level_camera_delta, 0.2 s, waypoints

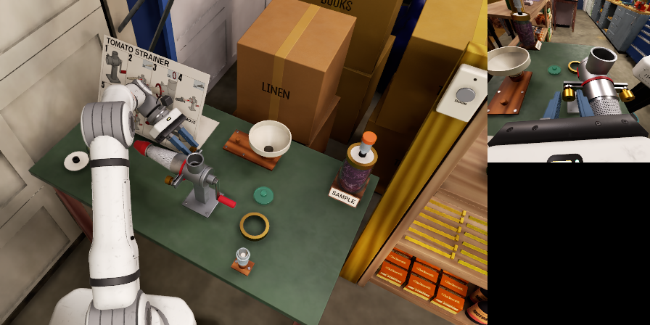R -147 956 752, 70 52 -49, -48 -18 -86, 30. Camera 1111, 1 81 59, 100 -2 0

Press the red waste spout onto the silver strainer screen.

R494496503501500500500
